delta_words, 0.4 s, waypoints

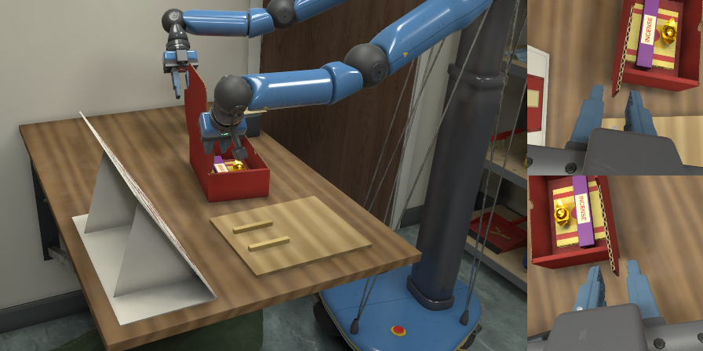R -199 549 1611, 20 77 -61, -95 0 -30, 26. L -84 549 1246, -19 77 61, 95 0 30, 26. Base. Camera 738, 2 44 90, 100 -5 0

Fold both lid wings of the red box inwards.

R right 5 down 13 near 17 tipleft 1 close 26 L left 2 down 14 away 15 ccw 1 tipleft 1 close 26 B500500500
